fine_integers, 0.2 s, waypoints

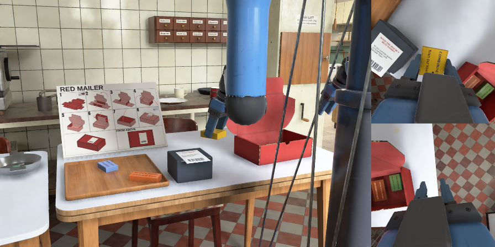R 475 -324 921, 52 9 -85, 16 -99 0, 36. L 407 175 884, 27 22 -94, 62 -79 0, 59. Base. Camera -668 563 1165, 94 -25 -22, -26 -97 0
47529,-32428,92124,-29709,-2460,-8431,3563,40732,17458,88358,-28178,-9749,-4987,5942,0,0,0

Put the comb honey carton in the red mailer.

47563,-32452,92098,-29704,-2462,-8430,3564,41492,11255,88332,-28921,-8226,-5140,5136,4,3,1
